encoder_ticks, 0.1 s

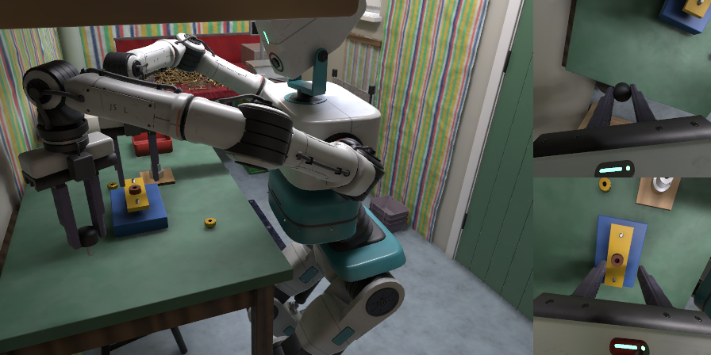R joints 120 10 -102 74 -59 92 -34, 475 -17 105, 0 0 -100, -99 -10 0, 66. L joints 125 29 -115 59 119 -100 -31, 559 261 145, 1 -1 -100, -83 -55 0, 35. Torso joints 214. Base. Camera 429 913 561, -25 -85 -46, -96 27 1
3417,2157,885,2889,1374,3099,1659,66,3467,2376,741,2715,3403,913,1699,35,214,0,0,2048

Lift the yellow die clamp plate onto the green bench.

3406,2162,876,2874,1360,3095,1646,66,3468,2375,741,2715,3403,912,1699,24,214,0,0,2048
